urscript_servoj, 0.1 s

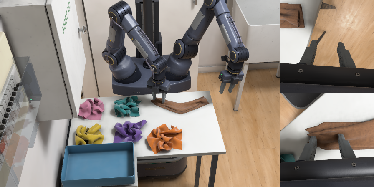R joints -55 36 -15 111 -8 47 79, 331 30 903, 0 0 -100, 51 86 0, 42. L joints 24 7 -2 105 -10 63 -5, 360 371 960, 0 -18 -98, -28 94 -17, 42. Torso joints 476. Base. Camera 1709 -53 2169, -75 -1 -66, 3 100 -5
servoj([-0.9554, 0.6350, -0.2612, 1.9372, -0.1465, 0.8275, 1.3757]) # right
rq_move(157) # right
servoj([0.4183, 0.1253, -0.0303, 1.8402, -0.1678, 1.1035, -0.0895]) # left
rq_move(159) # left
set_torso([0.476])
set_base([0.000, 0.000, 0.0000])

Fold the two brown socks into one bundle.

servoj([-0.9526, 0.6450, -0.2617, 1.9455, -0.1466, 0.8069, 1.3776]) # right
servoj([0.4201, 0.1238, -0.0333, 1.8383, -0.1653, 1.1045, -0.0800]) # left
